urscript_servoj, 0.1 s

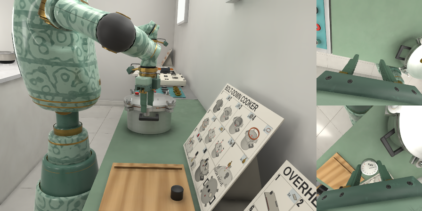R joints 75 56 -94 128 99 -98 -46, 338 -223 164, 0 -1 -100, 52 85 0, 44. L joints 63 64 -58 113 122 -122 -100, 411 329 254, 0 0 -100, -13 -99 0, 60. Torso joints 414. Base. Camera 242 -1114 422, 15 95 -27, 99 -14 4
servoj([1.3005, 0.9833, -1.6364, 2.2267, 1.7230, -1.7044, -0.7966]) # right
rq_move(152) # right
servoj([1.1031, 1.1141, -1.0190, 1.9791, 2.1211, -2.1321, -1.7464]) # left
rq_move(115) # left
set_torso([0.414])
set_base([0.000, 0.000, 0.0000])

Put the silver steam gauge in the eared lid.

servoj([1.3426, 0.8612, -1.6166, 2.2114, 1.8011, -1.7790, -1.1250]) # right
rq_move(175) # right
servoj([1.1022, 1.1148, -1.0182, 1.9793, 2.1209, -2.1308, -1.7477]) # left
set_base([0.000, 0.000, 0.0001])
